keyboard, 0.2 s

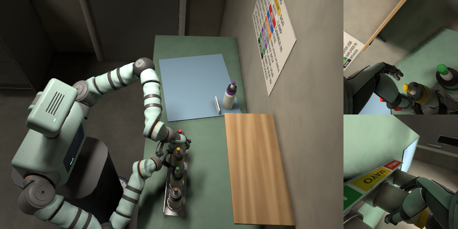R 30 1211 543, 85 53 -6, 7 0 100, 66, tips 13 0 105, 18 79 106, 3 79 106. L 35 1076 542, 0 100 0, -97 0 -25, 55, tips 13 -6 104, 20 -74 106, 5 -73 105. Base. Camera 1306, 0 83 55, 100 0 0

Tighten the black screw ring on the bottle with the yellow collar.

R> s1 x6 thumb 0 3 0 index 0 -3 0 middle 0 -4 0 L> f18 q8
